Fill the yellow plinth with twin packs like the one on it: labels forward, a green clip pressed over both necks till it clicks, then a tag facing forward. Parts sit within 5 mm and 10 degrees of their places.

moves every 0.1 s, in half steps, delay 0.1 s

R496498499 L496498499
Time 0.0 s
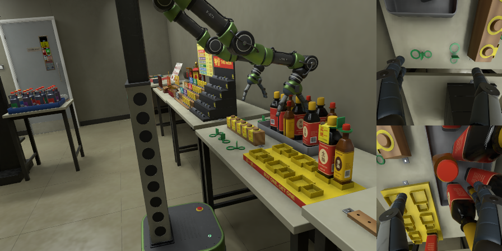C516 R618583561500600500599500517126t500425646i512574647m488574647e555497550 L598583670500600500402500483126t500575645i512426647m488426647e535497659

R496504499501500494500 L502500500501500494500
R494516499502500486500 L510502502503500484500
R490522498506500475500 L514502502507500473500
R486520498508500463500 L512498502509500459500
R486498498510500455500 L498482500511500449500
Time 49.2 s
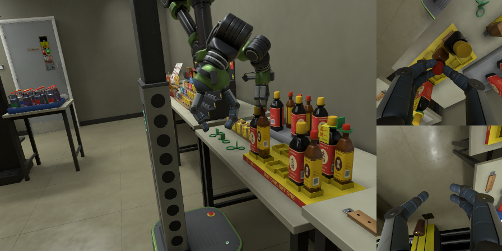C516 R512545413503598479600499509041t500470645i512529647m488529646e517522506 L570560514497600496554506584009t500514644i512487646m488487647e518501577

L494506500
L496508501
L498512501
L501516502500500502500
L507518504499500506500
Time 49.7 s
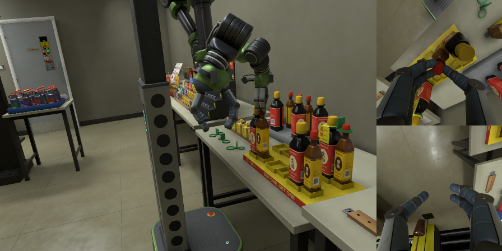C516 R512545413503598479600499509041t500470645i512529647m488529646e517522506 L569562514497600495552506585009t500514644i512487646m488487647e518501576

L515522508498500510500
L514528510498500510500
L510534509498500508500
L502536507t500469481i500525487m500529485
hold
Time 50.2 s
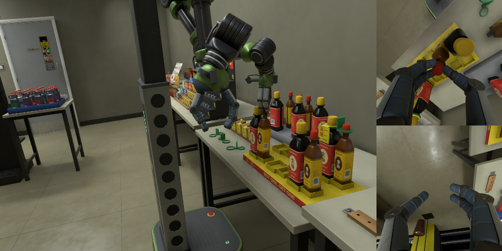C516 R512544414503598479600499509041t500470645i512529647m488529646e517522506 L572563514493599493552510585009t500513643i512487645m488487646e521499575

hold
hold
hold
L486524507
L482514506504500499500
L477500502505500497500
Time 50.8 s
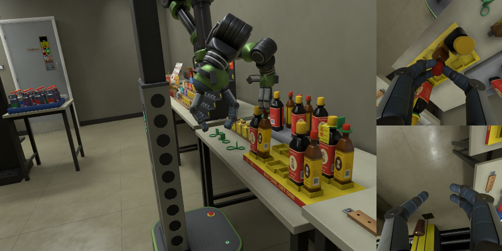C516 R512545413503598479600499509041t500470645i512529647m488529646e517522506 L573563514492599493552510585009t500513642i512487645m488486646e522499575

L477488502506500493500
L477480500504500493500
L482474499
L487474501501500496500
hold
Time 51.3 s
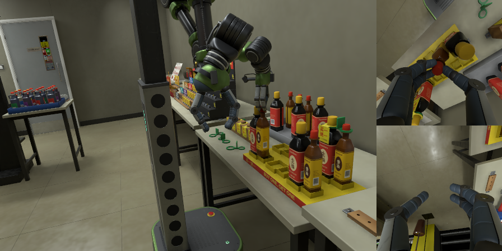C516 R512545413503598479600499509041t500470645i512529647m488529646e517523506 L569561514496600495552507585009t500513643i512487645m488486647e518501576

hold
L498496501
hold
hold
hold
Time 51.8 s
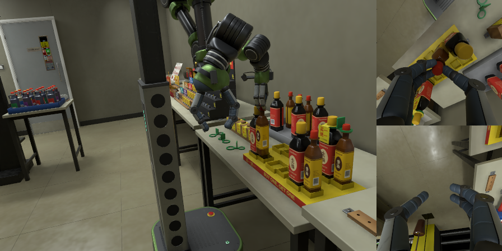C516 R512545413503598479600499509041t500470645i512529647m488529646e517522506 L569559514496600495552506585009t500513643i512487645m488486647e518502577

L500498502
L501500502
L504500501
L506502501502498499500
L506502500
L508502500
